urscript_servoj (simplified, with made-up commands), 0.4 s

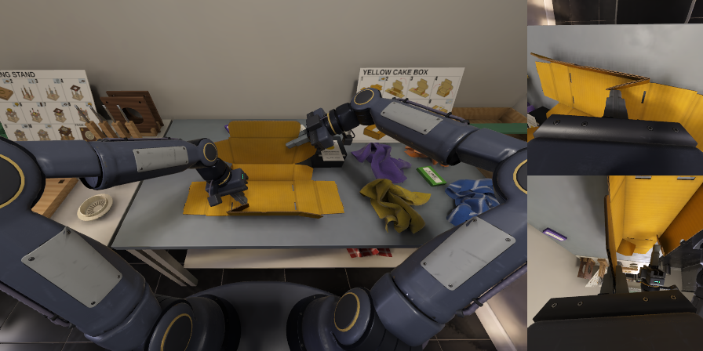R joints 29 29 44 87 12 59 -93, 514 -84 192, 12 78 -61, -98 -1 -19, 2. L joints -10 19 7 114 2 46 15, 388 64 63, 0 -40 -92, 0 92 -40, 0. Torso joints 382. Base. Head 0 50. Camera 49 0 592, 64 0 -77, 0 -100 0
right: servoj([0.5036, 0.5049, 0.7746, 1.5155, 0.2082, 1.0326, -1.6176])
right: rq_move(249)
left: servoj([-0.1692, 0.3251, 0.1228, 1.9862, 0.0299, 0.8110, 0.2642])
left: rq_move(255)
set_torso([0.382])
set_base([0.000, 0.000, 0.0000])
set_head([-0.0015, 0.8730])

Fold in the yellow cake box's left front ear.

right: servoj([0.5071, 0.5053, 0.7760, 1.5189, 0.2105, 1.0286, -1.6223])
right: rq_move(255)
left: servoj([-0.0655, 0.2726, 0.1021, 1.8691, 0.1189, 0.9444, 0.1987])
set_base([0.000, 0.000, 0.0004])
